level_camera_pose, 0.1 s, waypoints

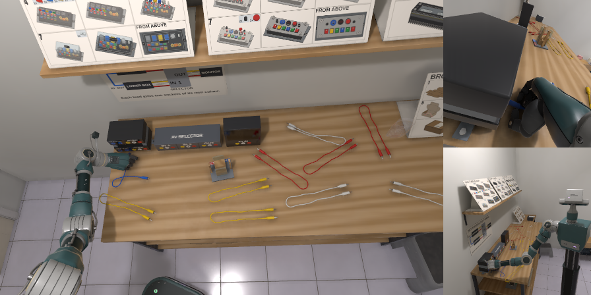R -564 1280 550, 5 94 34, 99 0 -12, 11, tips 18 28 107, 18 65 108, 7 43 74, -10 40 66, -22 40 59. Base. Camera 1276, -9 91 42, 100 10 0
R359820387505594534599500488011t500500500i500500500m500500500r500500500l500500500 B500500500

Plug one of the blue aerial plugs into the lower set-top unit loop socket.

R359820387505594533599499488003t500505500i501493500m500500499r500500499l501500499
